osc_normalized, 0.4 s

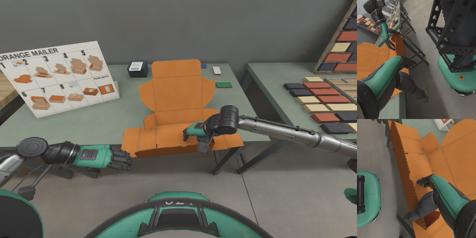R 334 -76 869, -13 -14 -98, 62 76 -19, 96, tips 16 -8 123, 21 104 125, 4 107 126, -12 107 121, -29 104 102. L 233 245 873, 1 -7 -100, -11 99 -7, 96, tips 15 12 123, 21 -106 124, 3 -107 125, -12 -107 122, -28 -104 102. Base. Head 0 48. Camera 108 -1 1340, 61 0 -79, 0 -100 0

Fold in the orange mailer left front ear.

[0.000, -0.002, 0.001, 0.000, 0.000, 0.000, -1.00, 0.000, 0.000, 0.000, 0.000, 0.000, 0.000, 0.005, 0.002, -0.006, 0.000, 0.000, 0.000, 0.000, 0.000, 0.000, -0.014, -0.231, -0.033, 0.000, 0.000, 0.000, -1.00, 0.000, 0.000, 0.000, 0.000, 0.000, 0.000, 0.000, 0.000, 0.000, 0.000, 0.000, 0.000, 0.000, 0.000, 0.000, 0.000, 0.000, 0.000, 0.000, 0.000]
